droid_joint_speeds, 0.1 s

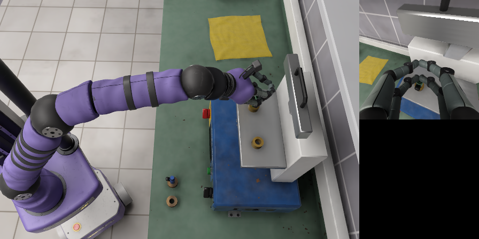R joints -77 31 -16 58 23 38 72, 314 711 396, 22 80 -56, 96 -26 0, 0, tips 18 -7 146, 18 6 146, -18 6 145, -18 -7 146. Torso joints 516. Camera 530 274 1077, -36 25 -90, 58 82 0

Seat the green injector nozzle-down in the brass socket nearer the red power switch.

[0.00, 0.04, 0.02, 0.03, 0.01, -0.07, -0.01, 1.00, 0.000, 0.000, 0.000, 0.000, 0.000, 0.000, 0.000, 0.000, 0.000, 0.000, 0.000, 0.000, 0.000]
